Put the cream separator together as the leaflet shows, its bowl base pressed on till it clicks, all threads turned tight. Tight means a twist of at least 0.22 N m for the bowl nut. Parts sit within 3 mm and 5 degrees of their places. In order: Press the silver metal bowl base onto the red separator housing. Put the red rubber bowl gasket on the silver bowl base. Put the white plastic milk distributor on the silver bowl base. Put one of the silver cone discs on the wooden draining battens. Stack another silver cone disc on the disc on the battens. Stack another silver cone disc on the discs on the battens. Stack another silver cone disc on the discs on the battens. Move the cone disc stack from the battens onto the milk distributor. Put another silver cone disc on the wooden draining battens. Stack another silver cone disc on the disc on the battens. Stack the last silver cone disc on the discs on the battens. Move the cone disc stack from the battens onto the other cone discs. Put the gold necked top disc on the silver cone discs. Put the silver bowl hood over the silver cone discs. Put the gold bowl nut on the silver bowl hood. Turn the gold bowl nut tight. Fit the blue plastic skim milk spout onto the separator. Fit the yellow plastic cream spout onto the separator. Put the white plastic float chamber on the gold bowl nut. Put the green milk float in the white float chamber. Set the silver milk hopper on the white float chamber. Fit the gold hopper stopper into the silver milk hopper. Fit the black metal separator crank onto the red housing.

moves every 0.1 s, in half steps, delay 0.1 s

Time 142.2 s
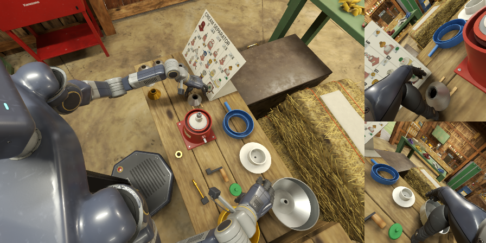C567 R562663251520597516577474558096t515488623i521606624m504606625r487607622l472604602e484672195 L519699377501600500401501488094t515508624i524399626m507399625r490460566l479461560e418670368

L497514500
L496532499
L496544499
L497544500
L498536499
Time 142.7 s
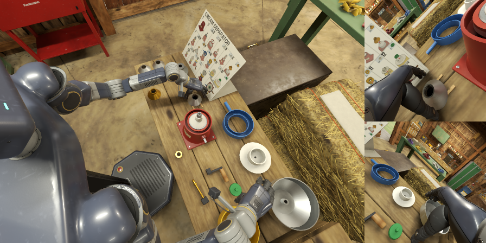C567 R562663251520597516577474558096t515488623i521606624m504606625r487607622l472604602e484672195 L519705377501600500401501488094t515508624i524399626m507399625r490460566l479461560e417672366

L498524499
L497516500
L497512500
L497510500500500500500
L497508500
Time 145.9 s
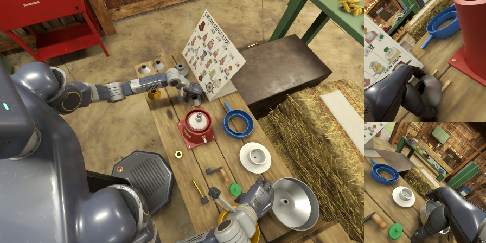C567 R562663251520597516577474558096t515488623i521606624m504606625r487607622l472604602e484672195 L519713377500600500401500488077t515500624i524408626m506408625r491460559l479460554e416673364

L498438480500502500500
L499424467r500499499l500499499
L498412459500502500500
L500408453
L500408450500502500500r500498499e532468524
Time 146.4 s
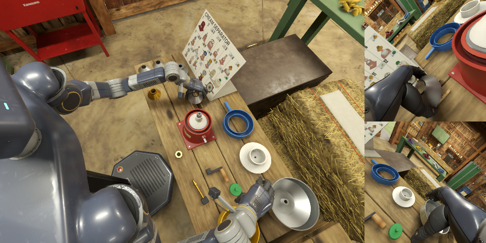C567 R562663251520597515577474558096t515488623i521606624m504606625r487607622l472604602e484672195 L519695370501600500401501489077t515500624i524408626m506408625r490459558l478459552e419670367

L499408449500504500500
L498408446
L500410442499504502500
L499414439
L499424431500504500500
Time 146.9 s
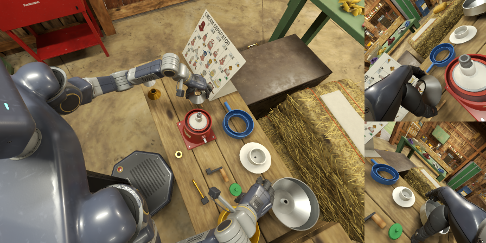C567 R562663251520597516577474558096t515488623i521606624m504606625r487607622l472604602e484672195 L519670355501600500400501492077t515500624i524408626m506408625r490457557l478459552e430661372

L499434421
L500458413500504500500e549470489
L499482415500506500500
L498510435
L498532459498502499500
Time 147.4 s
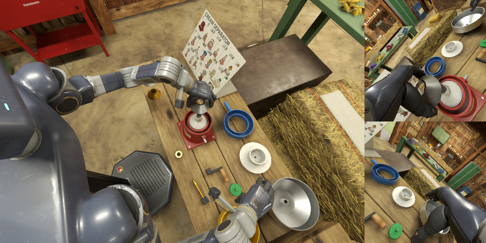C567 R562663251520597516577474558096t515488623i521606624m504606625r487607622l472604602e484672195 L520656334501600501400501495077t515500624i524408626m506408625r490457557l478459552e443652370

L497538482
L497530497
L497516500
hold
hold
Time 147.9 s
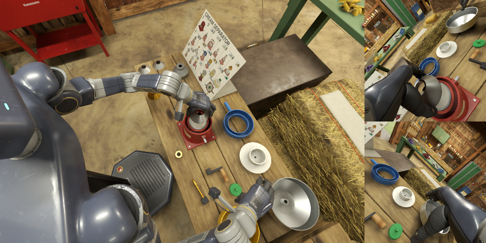C567 R562663251520597516577474558096t515488623i521606624m504606625r487607622l472604602e484672195 L520664328501600500400501496077t515500624i524408626m506408625r490457557l478459552e442657367

hold
hold
L497508503
L496518505
L496524502
L497524500
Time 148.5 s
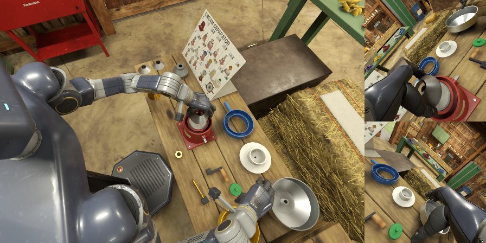C567 R562663251520597516577474558096t515488623i521606624m504606625r487607622l472604602e484672195 L520666328501600500400501496077t515500624i524408626m506408625r490457557l478459552e440659366

L497526500
L496528502
L496526502
L497526500
L497526500e487508500
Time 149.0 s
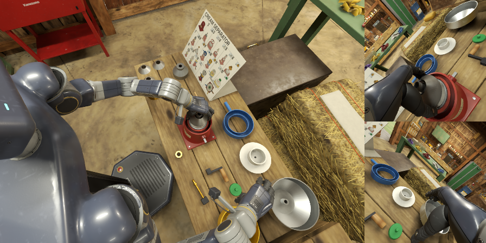C567 R562663251520597516577474558096t515488623i521606624m504606625r487607622l472604602e484672195 L520674328501600500400501496077t515500624i524408626m506408625r490457557l478459552e437663365

L499520502
L497510500
hold
L497498500
hold
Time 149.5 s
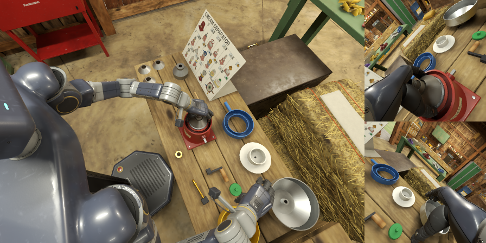C567 R562663251520597516577474558096t515488623i521606624m504606625r487607622l472604602e484672195 L520679328501600500400501496077t515500624i524408626m506408625r490457557l478459552e434665365

Lt500494500i500503500m500503500
Lt500498500i500501500m500501500
Lt500501500i500499500m500499500
Lt500502500i500498500m500498500
Lt500503500i500496500m500496500
L497500500t500504500i500495500m500495500
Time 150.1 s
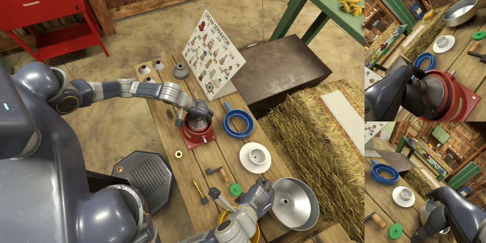C567 R562663251520597516577474558096t515488623i521606624m504606625r487607622l472604602e484672195 L520678328501600500400501496081t515502624i524406625m506406625r490457557l478459552e434665365

Li500495500m500494500r500500503l500500502
Lr500502506l500501503
Lm500498500
Li499500500r500500503l501503504
L497496500r500500502
